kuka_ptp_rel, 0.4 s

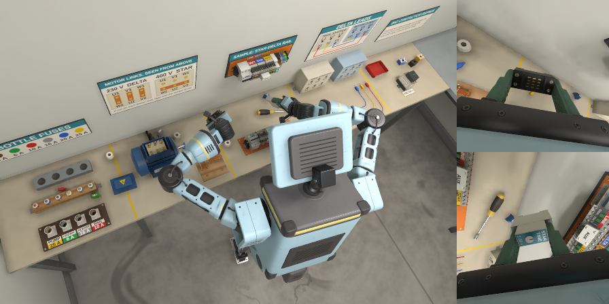R joints 121 38 -95 113 -124 68 -53, 574 -105 294, 71 18 -68, 42 67 61, 44. L joints 105 52 -84 117 -132 73 98, 578 222 253, 72 -4 -69, 32 -87 38, 63. Torso joints 466. Base. Camera -120 540 1560, 35 -23 -91, -27 -95 14

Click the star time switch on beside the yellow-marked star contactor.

R: PTP_REL {A1 0.01, A2 0.05, A3 0.01, A4 0.07, A5 -0.01, A6 0.01, A7 0.02}
R: GRIP(33.6)
L: PTP_REL {A1 0.02, A2 0.00, A3 0.01, A4 0.06, A5 -0.01, A6 0.05, A7 0.04}
L: GRIP(53.5)
SET_base({forward -9.8, left -54.1, turn_left -2.36})
